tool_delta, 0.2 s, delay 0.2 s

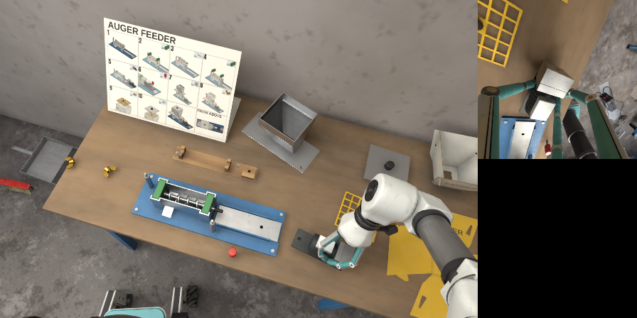R 273 866 159, -16 96 -23, -47 -28 -84, 28, tips 0 -55 199, 3 1 200, -3 1 199. Base. Camera 933, 4 89 46, 100 -4 0

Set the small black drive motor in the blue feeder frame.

R453504480515503430540t500547491i448470461m551471462 B500500500
